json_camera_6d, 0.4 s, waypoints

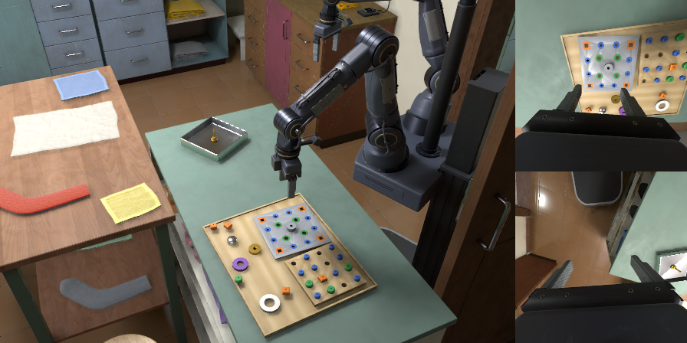R 258 -450 1877, 1 77 64, -67 47 -57, 110. L 87 42 1478, 1 76 64, 26 62 -74, 72. Base. Camera 1157, -1 -77 -64
{"right": {"position": [0.258, -0.450, 1.877], "rotation": [0.739, 0.424, -0.524, -0.674, 0.474, -0.567], "gripper": 0.110}, "left": {"position": [0.087, 0.042, 1.478], "rotation": [0.965, -0.175, 0.196, 0.262, 0.621, -0.739], "gripper": 0.072}, "base": [0.000, 0.000, 0.000]}

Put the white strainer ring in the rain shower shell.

{"right": {"position": [0.259, -0.450, 1.877], "rotation": [0.739, 0.425, -0.523, -0.674, 0.473, -0.567], "gripper": 0.110}, "left": {"position": [0.119, 0.148, 1.420], "rotation": [0.895, -0.287, 0.341, 0.445, 0.568, -0.692], "gripper": 0.072}, "base": [0.000, 0.000, 0.000]}
